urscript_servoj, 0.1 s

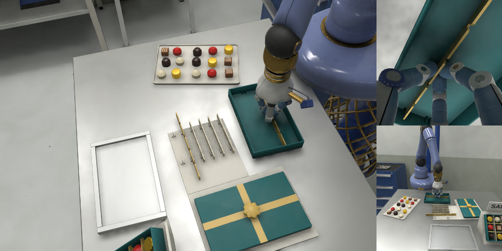R joints -32 26 5 127 -2 29 32, 341 218 922, -3 1 -100, 99 13 -3, 2, tips 0 -11 147, 6 5 147, -7 5 147. Torso joints 595. Camera 581 743 1657, -2 -58 -82, -99 12 -6
servoj([-0.5599, 0.4464, 0.0958, 2.2148, -0.0403, 0.5008, 0.5522])
rq_move(252)
set_thumb([0.000, -0.011, 0.147])
set_index([0.006, 0.005, 0.147])
set_middle([-0.007, 0.005, 0.147])
set_torso([0.595])

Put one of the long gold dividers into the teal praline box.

servoj([-0.5600, 0.4478, 0.0957, 2.2146, -0.0405, 0.4999, 0.5525])
rq_move(248)
set_thumb([0.000, -0.012, 0.146])
set_index([0.007, 0.006, 0.146])
set_middle([-0.009, 0.005, 0.146])
